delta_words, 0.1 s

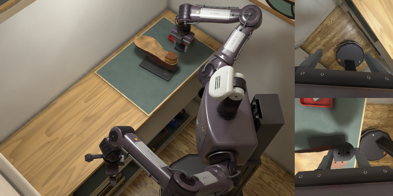R 197 1466 1219, 0 100 1, 83 0 -56, 54. L -114 1400 518, 0 100 0, -2 0 100, 110. Base. Camera 1669, 1 85 52, 100 -1 0

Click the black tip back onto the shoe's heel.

R left 34 down 3 near 22 tipaway 0 close 10 L right 0 tipaway 0 B500500500
